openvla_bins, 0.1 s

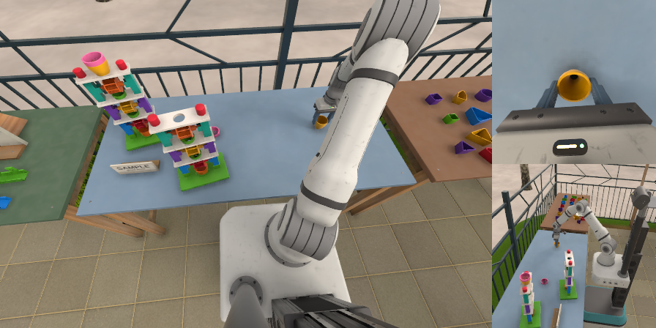R 351 -202 863, 0 49 87, -99 11 -6, 57. Base. Camera 704, 0 -49 -87

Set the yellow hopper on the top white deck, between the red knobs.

125 124 118 129 128 128 119 128 128 128
